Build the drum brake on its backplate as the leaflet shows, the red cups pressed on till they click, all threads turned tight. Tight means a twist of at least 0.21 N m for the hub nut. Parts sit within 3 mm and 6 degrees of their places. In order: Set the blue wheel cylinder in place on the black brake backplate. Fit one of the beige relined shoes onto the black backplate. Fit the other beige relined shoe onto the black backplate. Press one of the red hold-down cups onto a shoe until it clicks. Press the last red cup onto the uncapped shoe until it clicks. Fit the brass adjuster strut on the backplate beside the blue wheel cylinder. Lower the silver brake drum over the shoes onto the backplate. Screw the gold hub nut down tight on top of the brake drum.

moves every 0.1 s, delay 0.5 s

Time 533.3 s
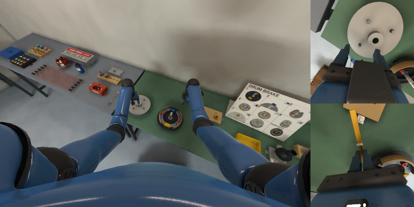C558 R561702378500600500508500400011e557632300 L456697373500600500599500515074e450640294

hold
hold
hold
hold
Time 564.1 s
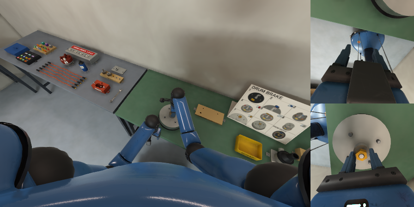C558 R532692350500600500492500600042e548646273 L496700311500600500591500458068e448652249

R500500500500445500500
R500500499500444500500
R500500499500444500500
R500500500500445500500
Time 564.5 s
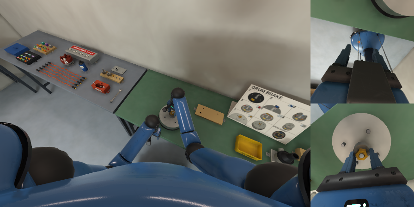C558 R532692350500600500420500559042e548646273 L496700311500600500591500458068e448652249

R500500500500444500500
R500499500500444500500
R500499500500444500500
R500500500500445500500
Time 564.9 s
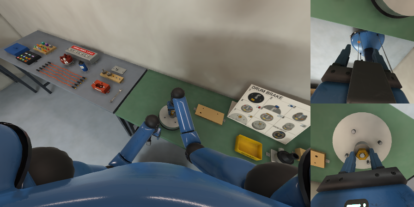C558 R532692350500600500402500478042e548646273 L496700311500600500591500458068e448652249

R500500500500445500500
R500500500500444500500
R500500500500444500500
R500499500500448500460
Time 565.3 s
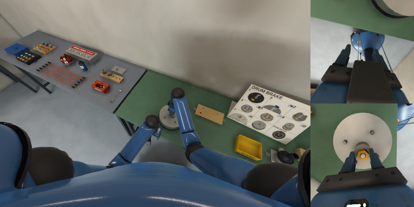C558 R532692350500600500453500412042e548646273 L496700311500600500591500458068e448652249

R500499500500463500460
R500500499500480500460
R500500499500492500500
hold
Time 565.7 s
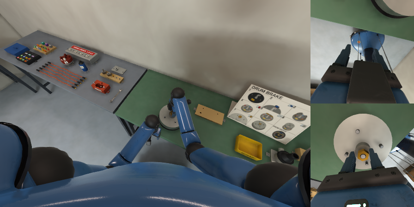C558 R532692350500600500536500407042e548646273 L496700311500600500591500458068e448652249

R499499501501499501470
hold
R499500501500500500500
hold
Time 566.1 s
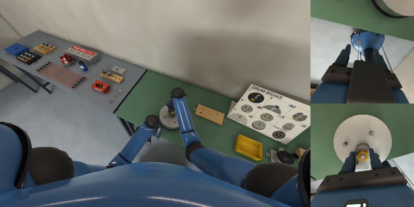C558 R532692350500600500581499441042e548646273 L496700311500600500591500458068e448652249

hold
R500500500500524500500
R499500500500548500500
R499500501500556500500
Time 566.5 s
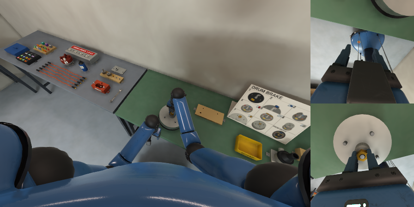C558 R532692350500600500582500443029e548646273 L496700311500600500591500458068e447652249

R499500501500556500500
R499500501500556500500
R499499502500556500500
R499499502500556500500
R499499502500556500500
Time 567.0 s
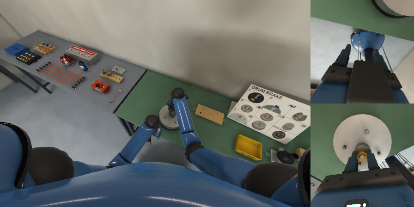C558 R532692350500600500557500418029e548646273 L496700311500600500591500458068e447652249

R499499503500556500500
R499499503500556500500
R499499503500556500500
R499499503500556500500
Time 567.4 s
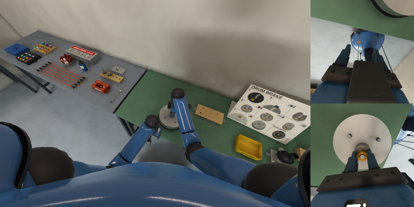C558 R532692350500600500475500403029e548646273 L496700311500600500591500458068e447652249

R500499503500556500500
R500499503500556500500
R500499503501556500500
R501499503501556500500
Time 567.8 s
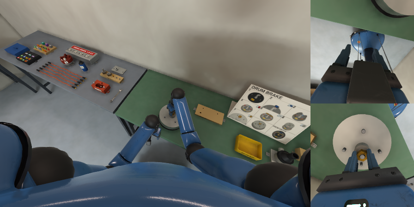C558 R532692350500600500410500455029e548646273 L496700311500600500591500458068e448652249

R501499503500556500500
R501499503500556499500
R501499503500556499500
R502499503500556499500
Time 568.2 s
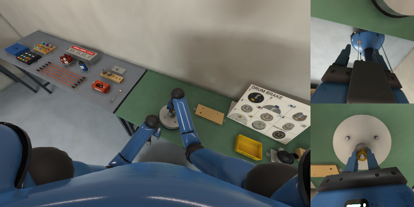C558 R532692350500600500408500538029e548646273 L496700311500600500591500458068e448652249

R502499502500556499500
R502499502500556499500
R502500501500556499500
R502500501500553500513
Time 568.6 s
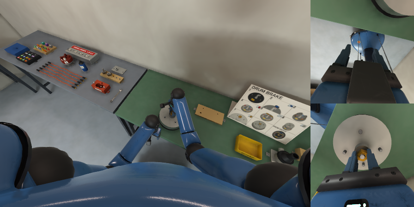C558 R532692350500600500468500595029e548646273 L496700311500600500591500458068e448652249

R501500501500538500500
R501499501499521499500
R501499501499509499500
R501499501500503500500
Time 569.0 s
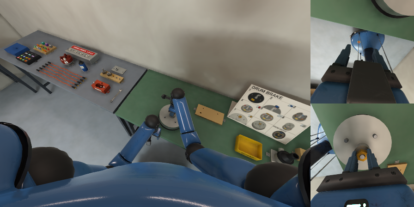C558 R532692350500600500550500586029e548646273 L496700311500600500591500458068e448652249

hold
R500500499
hold
hold
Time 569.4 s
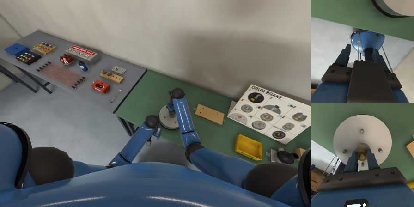C558 R532692350500600500589500545029e548646273 L496700311500600500591500458068e448652249

hold
hold
R500500500500476500500
R500500500500453500500
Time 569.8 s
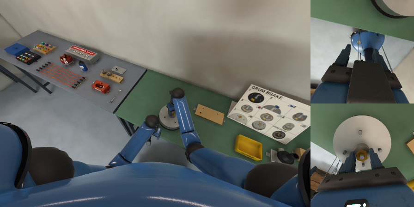C558 R532692350500600500591500542042e548646273 L496700311500600500591500458068e448652249

R500500500500445500500
R500499500500444500500
R500499500500444500500
R500500500500445500500
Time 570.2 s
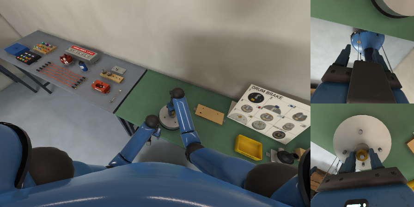C558 R532692350500600500588500547042e548646273 L496700311500600500591500458068e448652249

R500500500500445500500
R500500499500444500500
R500500499500444500500
R500500500500444500500
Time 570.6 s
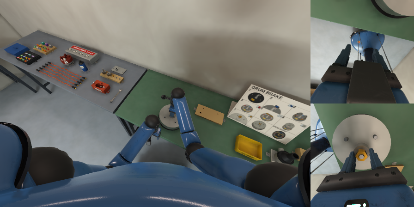C558 R532692351500600500524500597042e548646273 L496700311500600500591500458068e448652249

R500499500500445500500
R500499500500445500500
R500500500500444500500
R500500500500444500500
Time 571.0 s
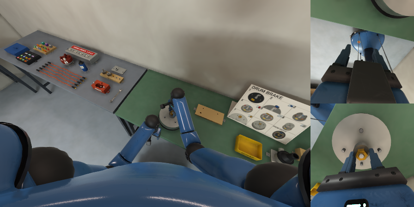C558 R532692350500600500442500582042e548646273 L496700311500600500591500458068e448652249

R500500499500445500500
R500500499500445500500
R500500500500444500500
R500499500500444500500
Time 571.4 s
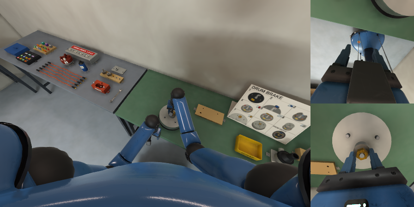C558 R532692350500600500401500510042e548646273 L496700311500600500591500458068e448652249

R500499500500445500500
R500500500500444500500
R500500500500444500500
R500500500500444500500
